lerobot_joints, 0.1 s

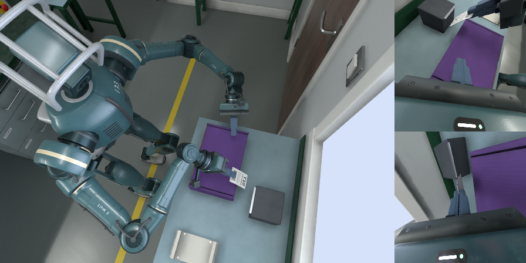R joints 73 29 -78 108 -152 86 -15, 564 -76 143, 77 -1 -64, -64 0 -77, 0. L joints 58 43 -54 94 -81 61 -40, 534 94 141, 20 -76 -61, -97 -25 -1, 0. Torso joints 293. Base. Camera 551 -303 1024, -16 38 -91, 96 27 -6
{"right_j1.pos": 72.6, "right_j2.pos": 28.5, "right_j3.pos": -77.8, "right_j4.pos": 108.5, "right_j5.pos": -152.4, "right_j6.pos": 86.2, "right_j7.pos": -14.5, "right_grip.pos": 0, "left_j1.pos": 58.3, "left_j2.pos": 43.4, "left_j3.pos": -53.8, "left_j4.pos": 94.0, "left_j5.pos": -81.2, "left_j6.pos": 60.8, "left_j7.pos": -39.6, "left_grip.pos": 0, "t1.pos": 293.5, "forward.pos": 0.0, "left.pos": 0.0, "turn_left.pos": 0.0}

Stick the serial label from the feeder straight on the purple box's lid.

{"right_j1.pos": 72.7, "right_j2.pos": 23.8, "right_j3.pos": -80.1, "right_j4.pos": 113.2, "right_j5.pos": -153.8, "right_j6.pos": 93.8, "right_j7.pos": -8.7, "right_grip.pos": 0, "left_j1.pos": 58.3, "left_j2.pos": 43.4, "left_j3.pos": -53.8, "left_j4.pos": 94.0, "left_j5.pos": -81.3, "left_j6.pos": 60.8, "left_j7.pos": -39.6, "left_grip.pos": 0, "t1.pos": 293.7, "forward.pos": 0.1, "left.pos": 0.0, "turn_left.pos": 0.0}
